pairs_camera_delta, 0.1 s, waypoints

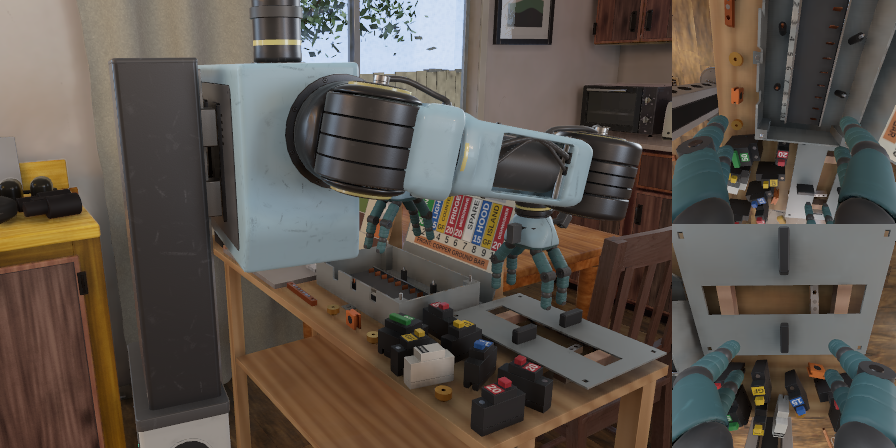R 331 112 1019, 2 97 26, 52 22 -83, 92, tips 19 -54 131, 19 54 132, -19 54 132, -19 -54 132. L 126 28 1165, 2 97 26, 80 -17 58, 112, tips 19 66 131, 19 -66 131, -19 -66 131, -19 66 131. Base. Camera 497, -2 -96 -26

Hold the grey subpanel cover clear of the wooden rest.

R: position x=+1 y=+47 z=+10 rotation rx=+0.1 ry=+0.1 rz=+0.4 grip=-26 thumb thumb_x=+0 thumb_y=+15 thumb_z=+0 index index_x=+0 index_y=-14 index_z=+0 middle middle_x=+0 middle_y=-14 middle_z=+0 ring ring_x=+0 ring_y=+14 ring_z=+0 | L: position x=+1 y=+0 z=-1 | base forward=+0 left=+0 turn_left=+0.0
